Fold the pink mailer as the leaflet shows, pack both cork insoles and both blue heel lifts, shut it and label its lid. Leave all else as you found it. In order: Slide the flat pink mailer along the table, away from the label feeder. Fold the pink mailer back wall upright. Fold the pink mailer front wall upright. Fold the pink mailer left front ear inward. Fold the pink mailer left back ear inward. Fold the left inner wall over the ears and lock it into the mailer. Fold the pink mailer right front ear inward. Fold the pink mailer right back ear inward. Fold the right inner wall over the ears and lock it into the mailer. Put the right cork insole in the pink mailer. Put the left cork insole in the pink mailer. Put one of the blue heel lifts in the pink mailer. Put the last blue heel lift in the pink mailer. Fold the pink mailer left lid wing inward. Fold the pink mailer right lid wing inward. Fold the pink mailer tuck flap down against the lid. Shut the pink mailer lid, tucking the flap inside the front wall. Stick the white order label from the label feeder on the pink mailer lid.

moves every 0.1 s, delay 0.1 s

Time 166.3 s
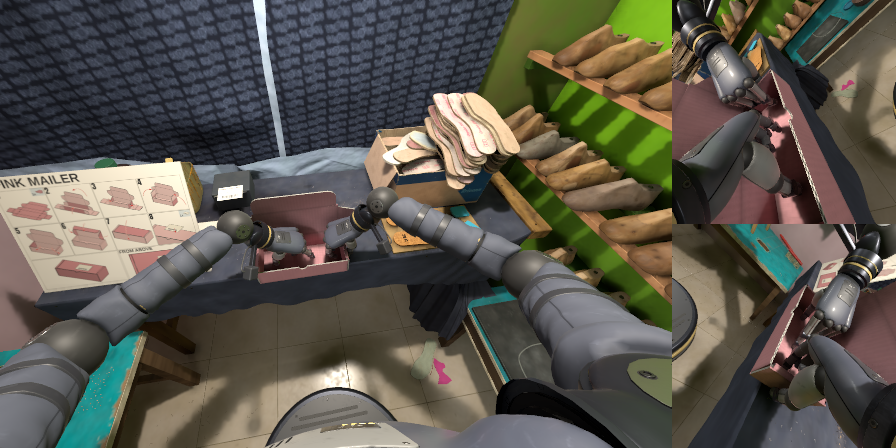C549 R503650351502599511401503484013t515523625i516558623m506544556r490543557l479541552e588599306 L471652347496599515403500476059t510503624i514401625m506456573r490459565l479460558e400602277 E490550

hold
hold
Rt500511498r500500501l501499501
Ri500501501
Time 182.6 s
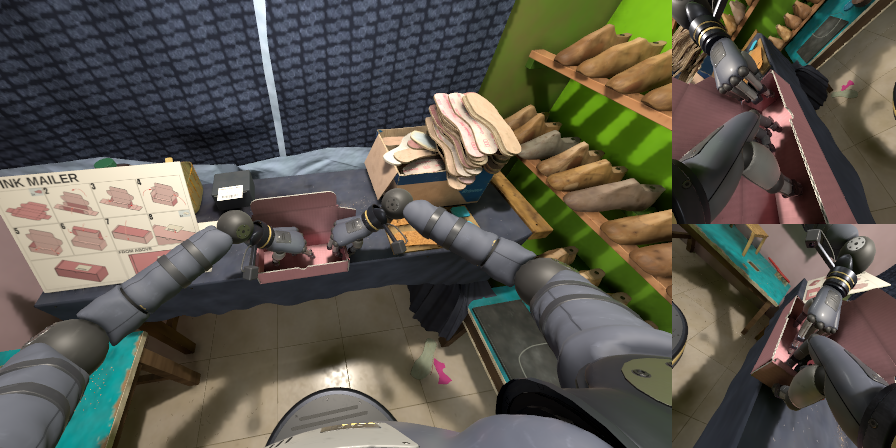C549 R505648350484598506403485483006t515529624i517549622m506551571r490543558l479541552e593600301 L471652347497599514403500477059t511503624i514401625m506456573r490459565l479460558e400602276 E490550

R506499505497501514500i504480488l500500499
R505500505497501510500t507539481i505479487r500500499
R504501504498501504500t507541480m500495496
R503502503499501498500
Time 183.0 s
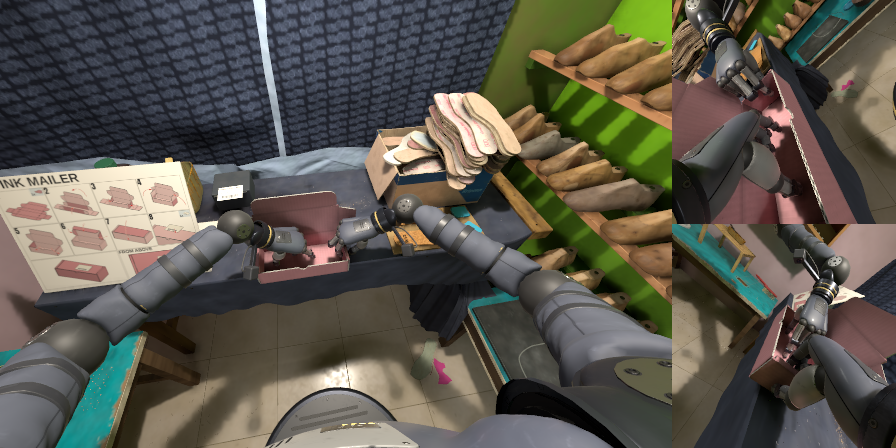C549 R505648350469595504406470484009t515528624i518548622m506554572r490543557l478541551e594603298 L471652347496599514403500476059t511503624i514400625m506456573r490459565l479460558e400602276 E490550

R502502503501501492500t507541479l500501500
R501502503501500489500
R500502502501500487500
R499502502502501487500
